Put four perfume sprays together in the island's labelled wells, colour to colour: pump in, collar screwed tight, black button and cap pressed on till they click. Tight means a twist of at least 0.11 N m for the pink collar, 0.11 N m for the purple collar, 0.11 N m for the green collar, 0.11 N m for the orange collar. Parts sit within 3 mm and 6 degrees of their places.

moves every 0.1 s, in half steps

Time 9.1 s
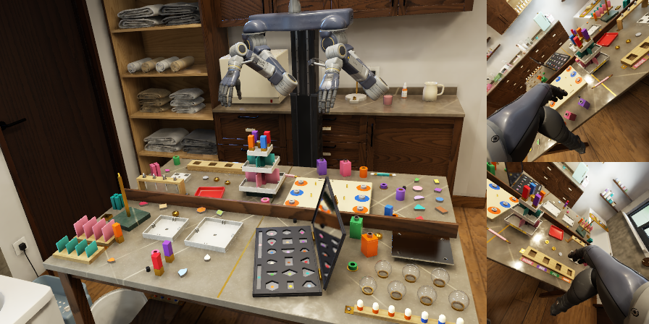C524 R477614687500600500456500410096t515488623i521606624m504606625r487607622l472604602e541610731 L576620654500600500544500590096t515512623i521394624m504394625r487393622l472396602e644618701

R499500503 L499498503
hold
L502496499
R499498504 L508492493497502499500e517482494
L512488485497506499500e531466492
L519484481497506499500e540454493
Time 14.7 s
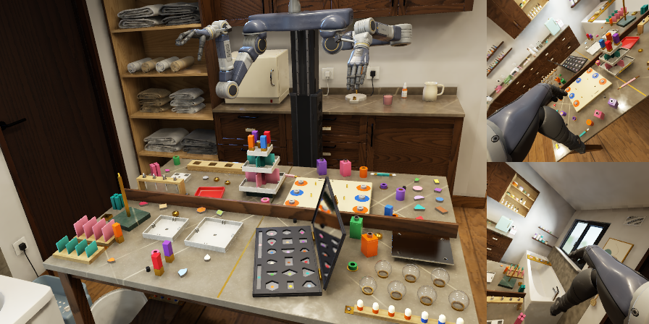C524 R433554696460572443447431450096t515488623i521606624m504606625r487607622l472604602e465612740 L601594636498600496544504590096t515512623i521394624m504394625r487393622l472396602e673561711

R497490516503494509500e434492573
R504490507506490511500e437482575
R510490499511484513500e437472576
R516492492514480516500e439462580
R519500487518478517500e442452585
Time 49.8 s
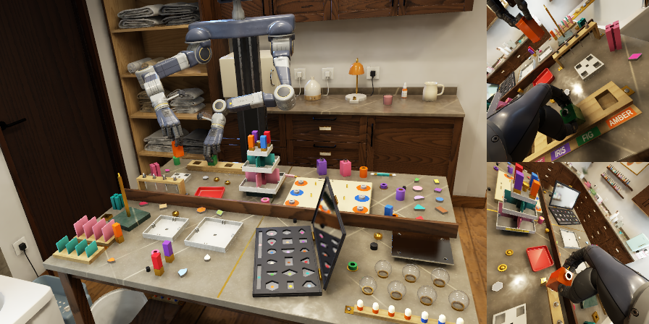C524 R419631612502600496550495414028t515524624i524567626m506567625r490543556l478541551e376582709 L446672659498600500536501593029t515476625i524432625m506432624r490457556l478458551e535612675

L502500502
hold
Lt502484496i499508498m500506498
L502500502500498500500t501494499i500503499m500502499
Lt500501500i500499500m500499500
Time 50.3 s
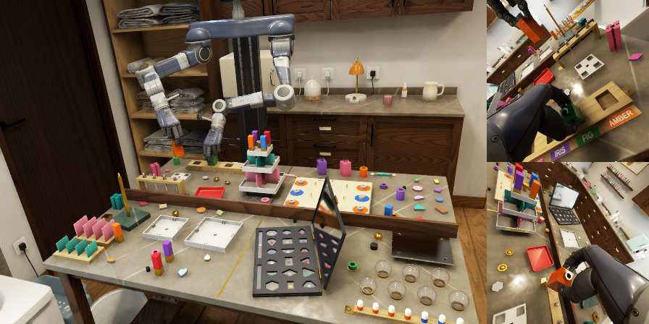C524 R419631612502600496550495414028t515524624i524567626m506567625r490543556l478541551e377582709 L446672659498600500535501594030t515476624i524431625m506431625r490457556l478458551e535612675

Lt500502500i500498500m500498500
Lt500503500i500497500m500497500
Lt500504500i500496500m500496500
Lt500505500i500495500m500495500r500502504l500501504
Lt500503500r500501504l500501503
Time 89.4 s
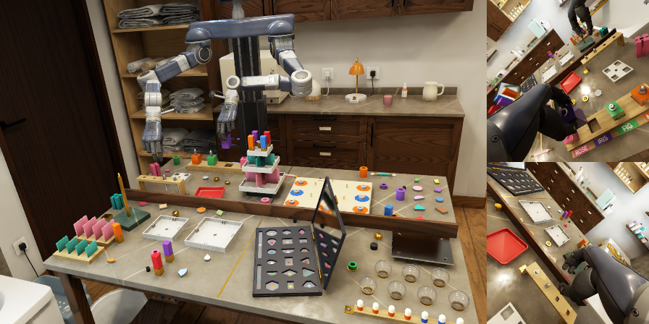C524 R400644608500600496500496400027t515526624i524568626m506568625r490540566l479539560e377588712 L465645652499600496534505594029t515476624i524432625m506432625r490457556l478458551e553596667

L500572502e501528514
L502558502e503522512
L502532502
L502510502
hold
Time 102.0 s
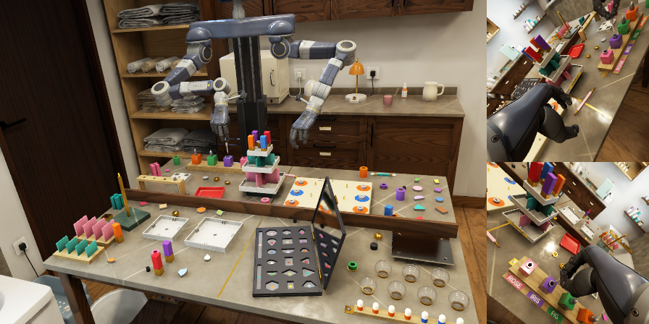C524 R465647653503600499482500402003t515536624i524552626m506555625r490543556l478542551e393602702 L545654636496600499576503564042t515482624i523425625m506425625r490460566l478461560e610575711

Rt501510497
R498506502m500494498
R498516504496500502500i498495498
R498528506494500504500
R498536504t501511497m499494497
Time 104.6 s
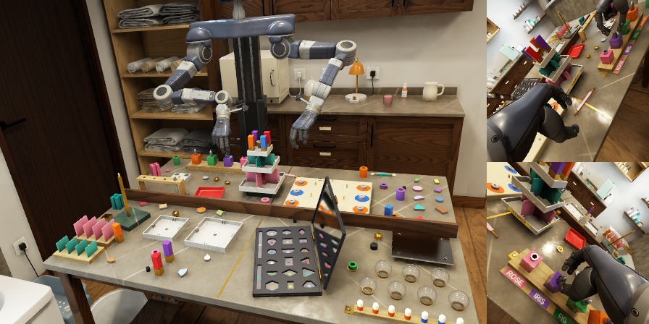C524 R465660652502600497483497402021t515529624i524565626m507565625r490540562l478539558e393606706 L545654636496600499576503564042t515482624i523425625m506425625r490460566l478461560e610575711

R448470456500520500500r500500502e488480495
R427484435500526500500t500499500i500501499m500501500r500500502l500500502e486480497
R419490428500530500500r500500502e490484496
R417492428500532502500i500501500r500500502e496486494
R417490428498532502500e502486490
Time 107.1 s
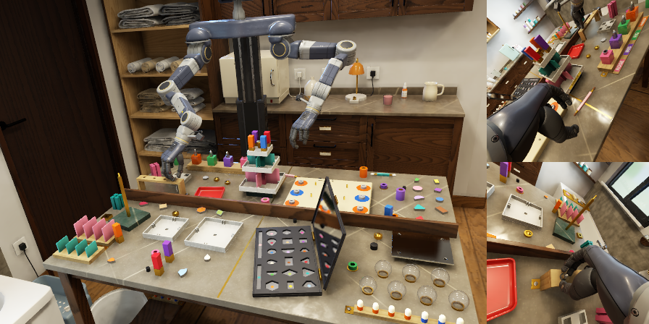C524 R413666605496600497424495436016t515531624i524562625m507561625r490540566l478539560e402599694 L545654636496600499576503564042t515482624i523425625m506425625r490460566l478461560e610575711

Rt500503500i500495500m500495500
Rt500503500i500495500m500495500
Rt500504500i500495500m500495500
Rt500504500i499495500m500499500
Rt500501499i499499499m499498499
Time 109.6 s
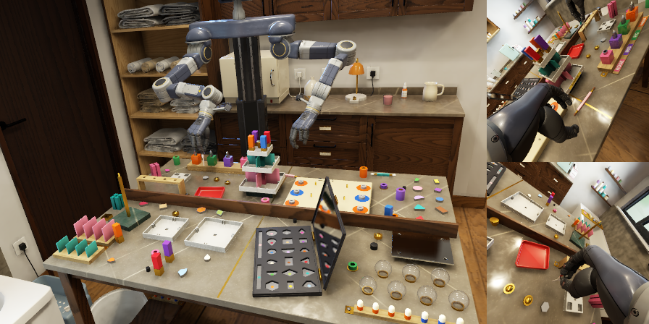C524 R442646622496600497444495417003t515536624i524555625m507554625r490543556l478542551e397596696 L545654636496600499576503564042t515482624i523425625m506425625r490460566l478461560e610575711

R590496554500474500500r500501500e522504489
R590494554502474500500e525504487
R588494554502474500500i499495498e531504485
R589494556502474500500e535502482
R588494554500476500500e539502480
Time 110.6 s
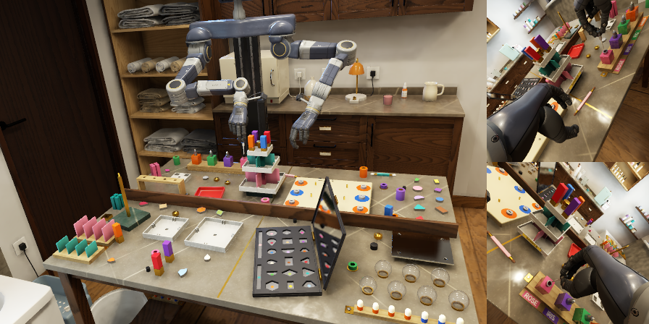C524 R484647646496600496483495402003t514536624i524554625m506554625r490543556l478542551e413598689 L545654636496600499576503564042t515482624i523425625m506425625r490460566l478461560e610575711

hold
hold
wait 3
R496498502
hold
hold
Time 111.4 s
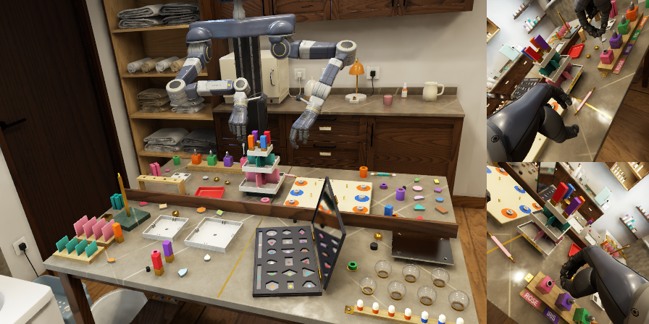C524 R484647646496600496482495402003t514536624i524554625m506554625r490543556l478542551e413598689 L545654636496600499576503564042t515482624i523425625m506425625r490460566l478461560e610575711

R498498502
hold
R498500502
R500510502504500498500
R500522504508500496500
R498532504
R498538502
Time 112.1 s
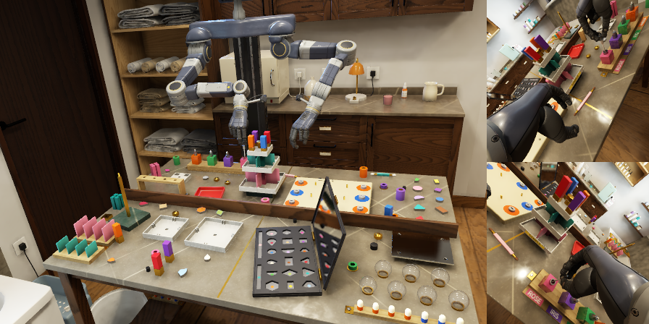C524 R485650646498600499482499402003t514536624i524554625m506554625r490543556l478542551e413600690 L545654636496600499576503564042t515482624i523425625m506425625r490460566l478461560e610575711

R498540502
R498540504e502512506
R498538502e502510504
R498534502e502510506
R498520504
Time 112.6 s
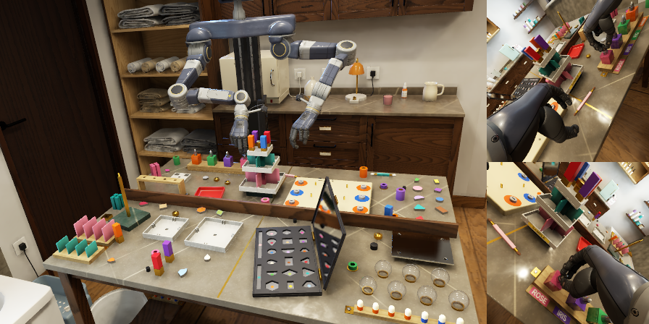C524 R484662646498600499482499402003t514536624i524554625m506554625r490543556l478542551e413604692 L545654636496600499576503564042t515482624i523425625m506425625r490460566l478461560e610575711

hold
R498498502
hold
Rt500505499i499497499m500498499
Rt500502500i500499500m500499500
Rt500499500i500501500m500501500
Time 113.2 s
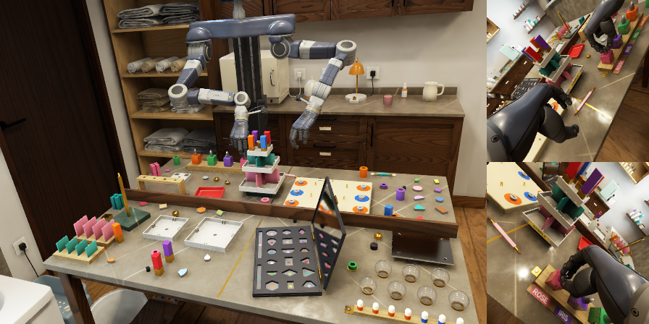C524 R484663646498600499482499402004t514535624i524555625m506554625r490543556l478542551e413604692 L545654636496600499576503564042t515482624i523425625m506425625r490460566l478461560e610575711

R498498502500498500500t500498500i500502500m500502500
Rt500497500i500503500m500504500
Rt500496500i500504500m500505500
Rt501494500i500508500m500509500r500498503l501498502
Rt501497500m500507500r500499503l500499503
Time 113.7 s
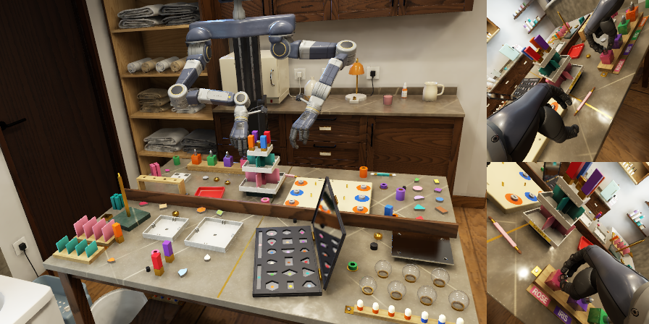C524 R484663646498600499483499401012t514532624i524558625m506559625r490543556l478542551e413604692 L545654636496600499576503564042t515482624i523425625m506425625r490460566l478461560e610575711

Rr500498506l501498506
R498492502r500499504
R496472500l500500503
R486458495500504500500t500498500i500502500m501501500r500500502l500500502
R457466478500512500500r500500502l500500502
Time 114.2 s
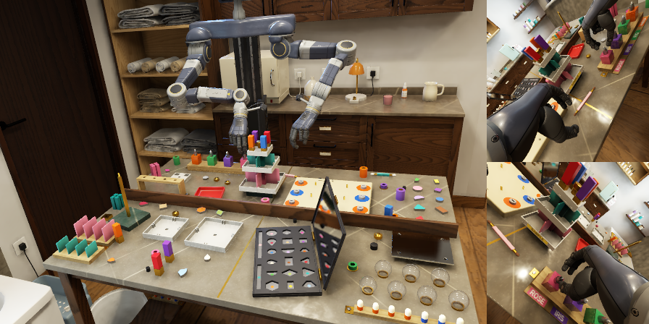C524 R483658645498600499482499402021t515529624i524565625m506565625r490541562l478540557e412603692 L545654636496600499576503564042t515482624i523425625m506425625r490460566l478461560e610575711

R428482463500520500500t500497500i500503500m500502500r500500502l501499502e464488508
R412492454500524500500m500502500r500500502e460488510
R410496454500524500500t500498500i500502500m500503500r500500502e463492514
R408496458500524500500e465494516
R408494468498524500500t500497500i500502500m500503500r500499501e465494518
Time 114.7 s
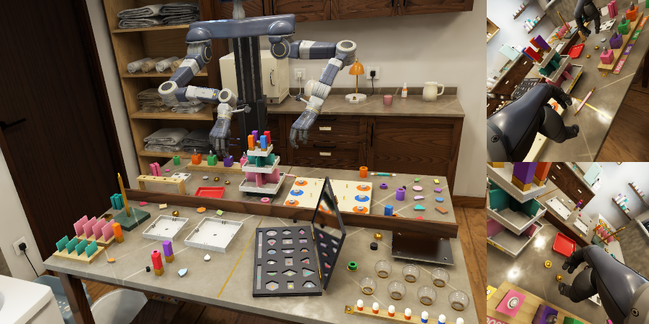C524 R461656633498600500462499408027t515526624i524568625m506568625r490541565l479539559e402600695 L545654636496600499577503564042t515482624i523425625m506425625r490460566l478461560e610575711

R409494480498524500500e465496522
R410496492500524500500t500497500i500503500m500502500e463498526
R408496506500526500500e461502530
R407496520500526500500t500497500i500503500m500502500e460504536
R407496532500524500500m500502500e454504546
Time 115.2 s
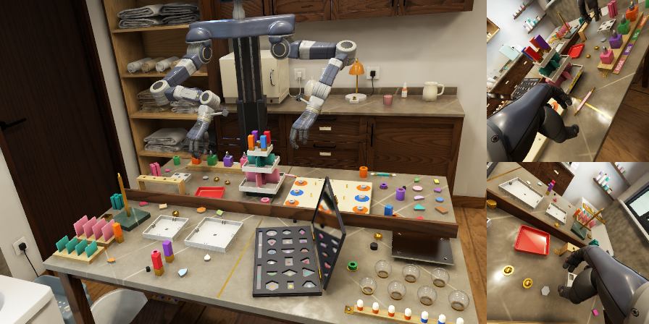C524 R436654632498600500441499419034t515522624i524572625m506571625r490540566l479539559e391600703 L545654636496600500576503564042t515482624i523425625m506425625r490460566l478461560e610575711

R408496540500524500500t500497500i500502500m500503500e454504552
R408496546500524502500i500502500e456504554
R416496544500522502500t500498500m500502500e462504554
R432498537500518500500e472502543
R451498526500514500500
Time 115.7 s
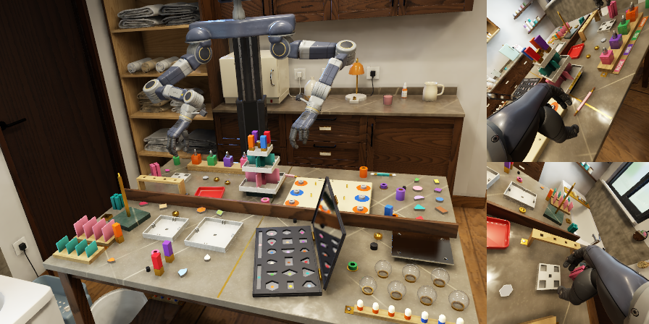C524 R413654643498600500426499433040t514519624i524574625m507575626r490540566l479539559e379601718 L545654636496600499576503564042t515482624i523425625m506425625r490460566l478461560e610575711

R475498513
hold
hold
hold
hold
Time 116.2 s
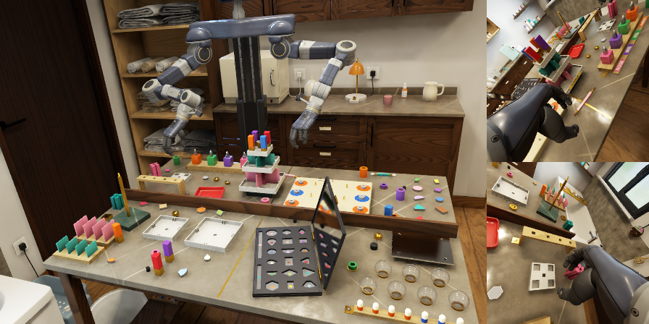C524 R410654644498600500424499435040t514519624i524574625m507575626r490540566l479539559e378601720 L545654636496600499576503564042t515482624i523425625m506425625r490460566l478461560e610575711

B501500500
B505501503
R500500502 B512504507
B520506512
B528508516
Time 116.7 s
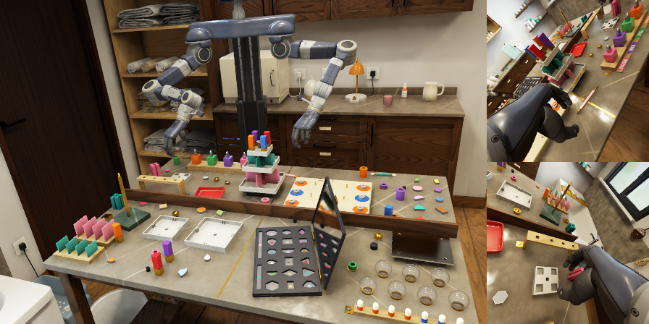C524 R413653638498600500425498434040t514519624i524574625m507575626r490540566l479539559e380601713 L548653633497600499575503566042t515482624i523425625m506425625r490460566l478461560e611575708

B535510520
B540512523
B545513526
B549515528
B551516530
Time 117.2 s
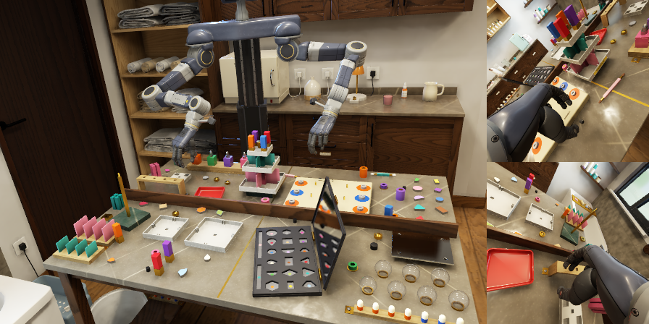C524 R428654608498600500431499427040t514519624i524574625m507575626r490540566l479539559e388601679 L563653614497600499569503572042t515482624i523425625m506425625r490460566l478461560e619575695

B553517532
B554517532
B554517532
B553516531
B551515530
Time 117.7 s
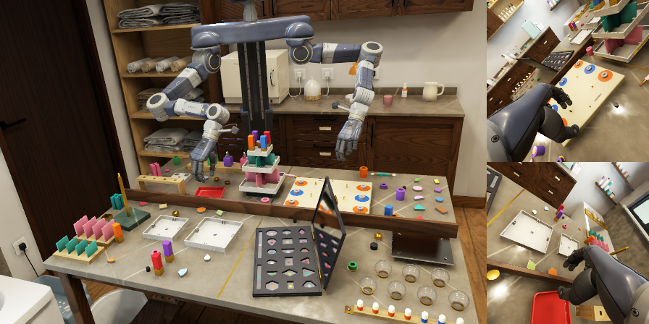C524 R452654570498600500441499419040t514519624i524574625m507575626r490540566l479539559e404601637 L586654594497600499560503580042t515482624i523425625m506425625r490460566l478461560e631575681

B547514527
B542513524
B537511521
B531509518
B524507515
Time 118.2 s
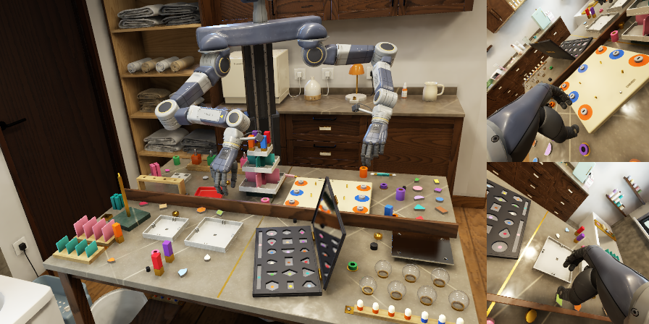C524 R473654545498600500448499415040t514519624i524574625m507575626r490540566l479539559e418601607 L604654580497600498552503585042t515482624i523425625m506425625r490460566l478461560e641575672

B517505510
B509502505
hold
hold
hold
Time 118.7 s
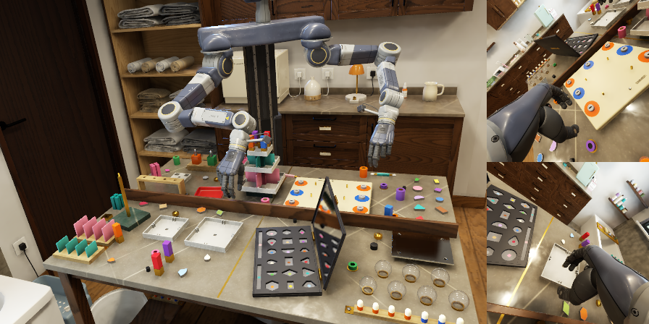C524 R477654540498600500450498414040t514519624i524574625m507575626r490540566l479539559e422601601 L607653578497600498551503586042t515482624i523425625m506425625r490460566l478461560e644575670

hold
hold
L511516505
L523532515498500499500
L536548526
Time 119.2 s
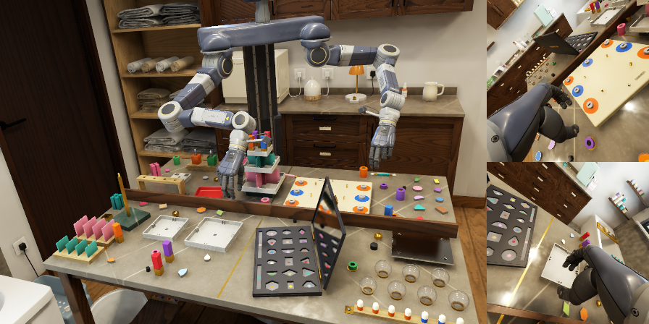C524 R478654539498600500450499413040t514519624i524574625m507575626r490540566l479539559e422601600 L610657578497600498551503586042t515482624i523425625m506425625r490460566l478461560e643579672

L543558530
L542566527498500499500e485550523
L535568521499500498500
L521560513499500498500
L506546506
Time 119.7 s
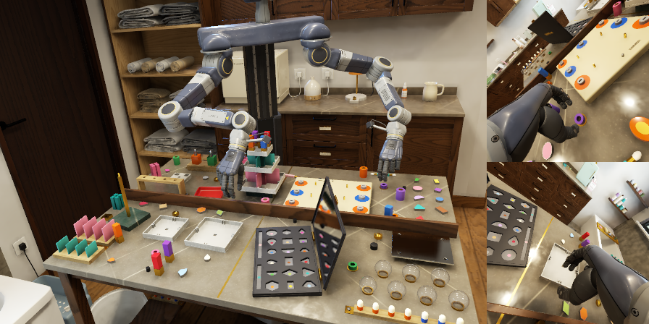C524 R478654540498600500450498414040t514519624i524574625m507575626r490540566l479539559e422601600 L620675584497600497551504586042t515482624i523425625m506425625r490460566l478461560e639592678

L499524502
L498506501
hold
L498498501
hold
hold
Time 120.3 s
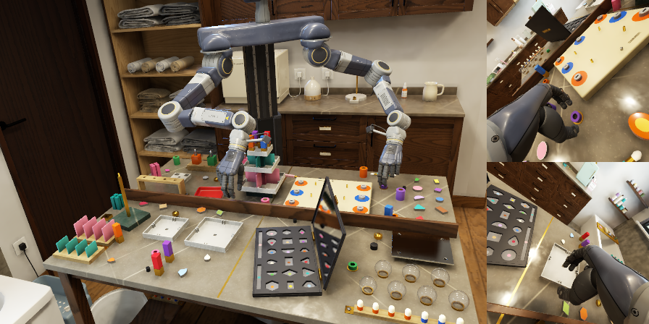C524 R477654540498600500450498414040t514519624i524574625m507575626r490540566l479539559e422601600 L620678584498600496551504586042t515482624i523425625m506425625r490460566l478461560e637595677

L499508502
L497518503500498500500t500496500i500504500m500504500
L497522503t500495500i500505500m500505500
L498522501t500495500i500505500
Lt500495500i500505500m500505500
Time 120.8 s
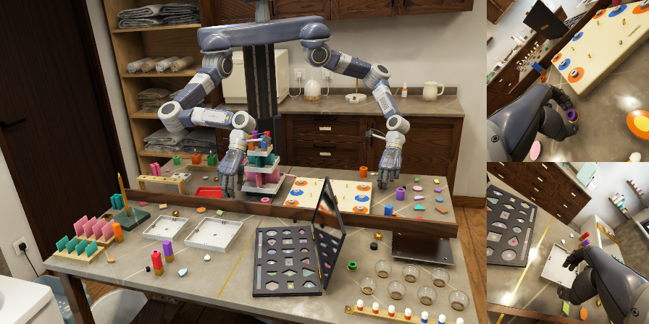C524 R477654540498600500450498414040t514519624i524574625m507575626r490540566l479539559e422601600 L619683584498600497550504587033t515478624i523430625m506430625r490460566l478461560e636598677

L499502502t500496500i500505500m500505500
L499500502t500495500i500505500m500505500
Lt500495500i500505500m500505500
Lt500495500i500505500m500505500
Lt500495500i500505500m500505500
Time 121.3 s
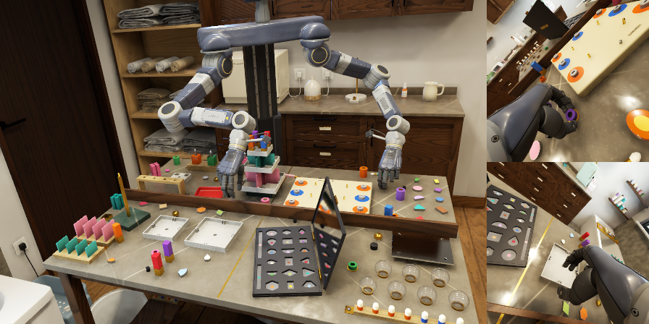C524 R477654540498600500450498414040t514519624i524574625m507575626r490540566l479539559e422601600 L619683585498600497550504587021t515473625i523436626m506437625r490460566l478461560e636599677

Lt500499500i500501500m500505500
Lt500497499i500502499m500501500
R496500501 L499496502t500490497i500505498m500502498r500500499l501500499
R476504490500504500500 L499474502t501483495i499508497m500505497r500500497l501500497e511478499
R453510477500508500500 L499446502t501486496i499507498e518460501
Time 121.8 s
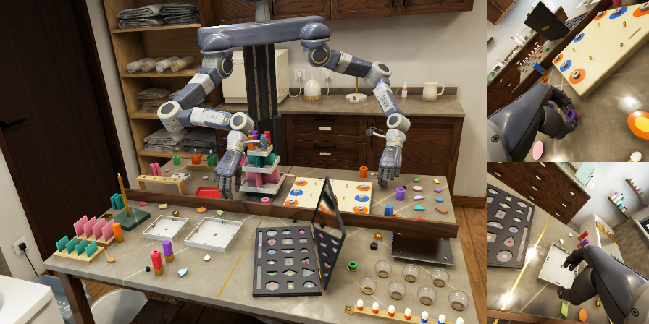C524 R475654539498600500449499414040t514519624i524574625m507575626r490540566l479539559e421601601 L620681584498600497550504587018t515471624i524438625m506439625r490460565l479461559e637597677

R430516464498510499500 L498420501r500500497e521446506
R412520454498512499500 L495404503t502488497r500500497l501500497e520436508
R405522450498514499500 L482408503500496500500e519432508
R405522450498514499500 L466422502500492500500t502486497i498508498r500500497e515436500
R406522450498514501500 L444448504502488501500t503484496i498509498m499506498r500500497l500500498e514432488
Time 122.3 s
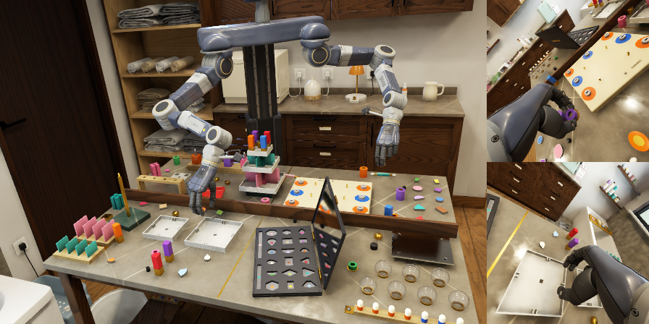C524 R453660526498600499439498421040t514519624i524574625m507575626r490540566l479539559e416601606 L616658585498600497547504588018t515471624i524438625m506439625r490460561l479461555e642579679

R410520452498514501500 L427470507500482500500t502488497i499508498m499505498l500500498
R421518459498512501500 L420486509499482502500t502487496r500499497l500499498e508452467
R431516464498510499500 L420494507501484502500t502486496i499510497m500505498e500518485
R438514469498510499500 L424498508501484502500t502487496i498509497l500499499e488584511
R430514464498510501500 L418498508500480500500t502488497m500504498r499499499l500499499e478618518
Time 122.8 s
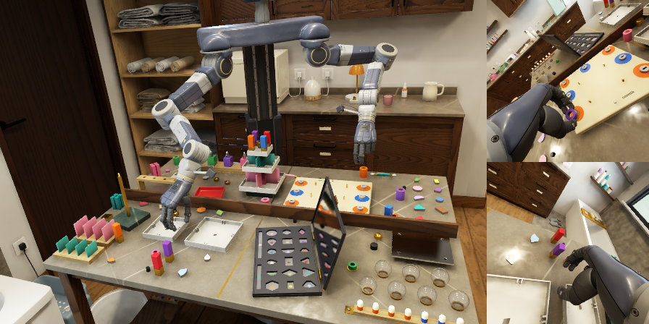C524 R430666513498600499430497429040t514519624i524574625m507575626r490540566l479539559e416600605 L593654586498600497532503595017t515471624i524438626m506439625r491459557l479460552e643577676

R417518456498512501500 L408496507498476499500
R412524452498514501500 L415494503498478499500t502486496m500505498r499499499l500499499
R417530456498512501500 L432494502498482499500t502484495i499510497r500498499
R444540470498508501500 L461498503501490498500t502482495m500506498
R478548489e537506476 L487500502t501487496i499508497m500504499
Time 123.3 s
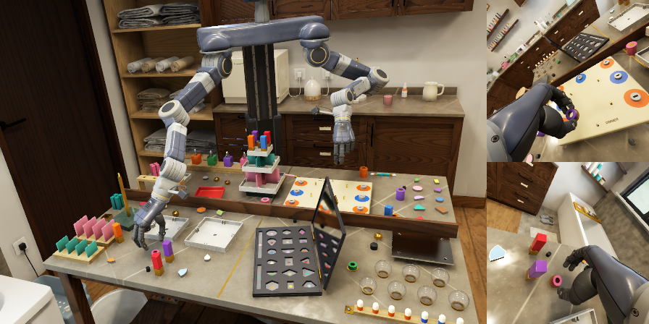C524 R410675503497600498423496436041t514519624i524574625m507575626r490540566l479539559e425599597 L576653587499600496517504598017t516470624i525438626m506440625r490457556l478459551e634602674

R499534502 L501500504500500500500t501488497
hold
R501500504
hold
hold
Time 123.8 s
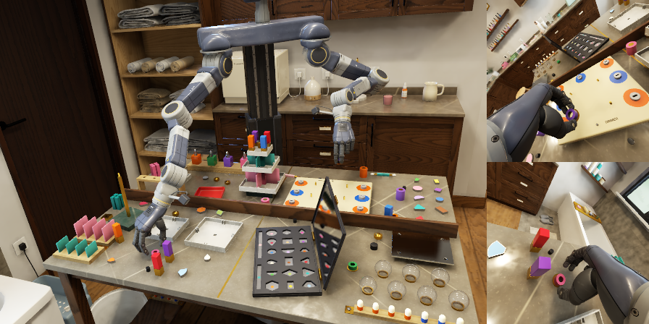C524 R410678503496600497423496436041t514519624i524574625m507575626r490540566l479539559e427600596 L576653587499600496517504598017t515471624i524438625m506439625r490457556l478459551e634603674

hold
hold
R503496503
R505496504
L499500502
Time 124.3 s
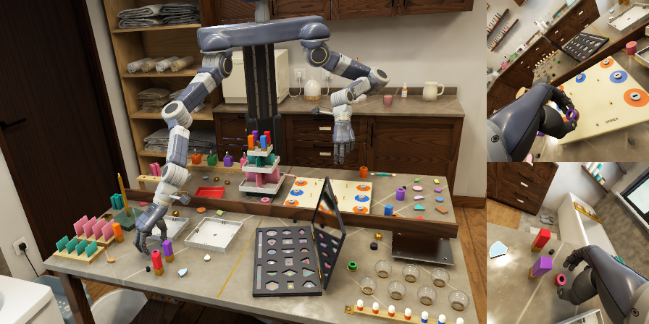C524 R411678503496600497423495436041t514519624i524574625m507575626r490540566l479539559e427600596 L576654587499600496517504598017t515471624i524438625m506439625r490457556l478459551e634603674

hold
hold
R501508504500502500500
R500518506t501504500i500495500m500495500
R500522506t501505500
R501518504i500494500m500494500
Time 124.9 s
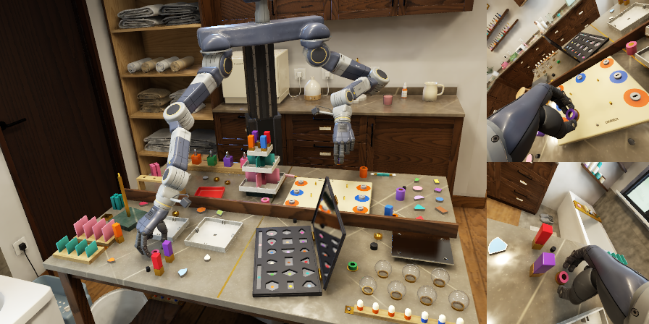C524 R411682503497600497423496437034t515522624i524571626m506571626r490540566l479539559e429601595 L576654587499600496517504598017t515471624i524438625m506439625r490457556l478459551e634603674

R501510502t500504500i500494500m500494500
Rt500503500i500494500m500494500
R501500502t500503500i500494500m500494500
Rt500504500i500494500m500494500 Lt503487497i498508498
Ri500494500m500494500
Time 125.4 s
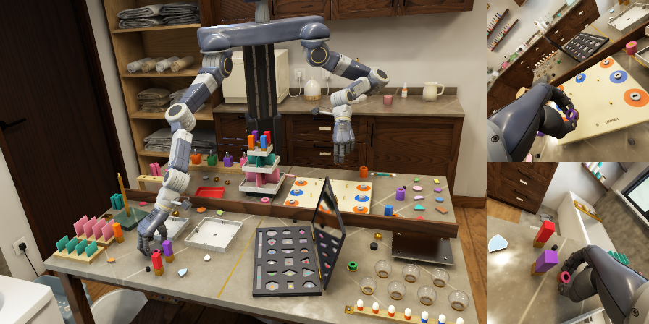C524 R411683503496600497423496436022t515526624i524562626m506563626r490540566l479539559e430602595 L576654587499600496517504598017t515471625i524438625m506439625r490457556l478459551e634603674

Rt500504500i500494500m500494500
Rt500503500i499498500m500498499
Rt501510498i499496498m499496497r500501498l500500499
R499496502t501516496i498494497m499493496r500500497l501500497
R499478502t502519495i498492497m499491496 Lt501488496m500503498
